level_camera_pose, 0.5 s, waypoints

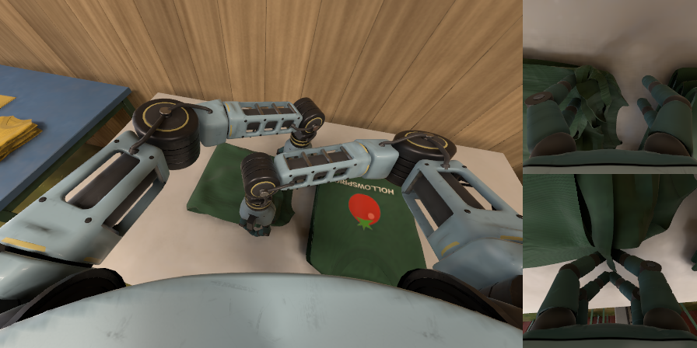R -12 499 134, -4 98 -17, 94 -2 -34, 1, tips 19 -8 131, 19 9 132, -19 4 131, -19 -5 131. L 111 510 346, 0 100 0, 97 0 -23, 85, tips 19 51 131, 19 -51 131, -19 -51 131, -19 50 131. Base. Head 0 58. Camera 539, 0 85 53, 100 0 0
R497625283496598483594498466001t500500500i500500500m500500500r500500500 L528627336500600500597500477085t500500500i500500500m500500500r500500500 B500500500 E500500

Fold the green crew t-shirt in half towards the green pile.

R497626283496598483594498465018t500478500i500519499m500524500r500477500 L528627336500600500597500477086m500502501
